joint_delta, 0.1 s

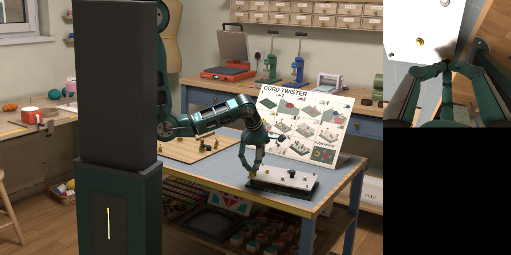R joints 59 1 110 22 -78 146, 296 -284 73, -1 1 -100, -92 40 1, 5, tips 0 -10 153, 10 6 153, -9 5 153. Torso joints 812. Base. Camera -1104 -643 651, 88 37 -29, 40 -92 2

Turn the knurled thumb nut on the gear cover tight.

R537544455637356233501t500500500i499500500m500500500 B500500500
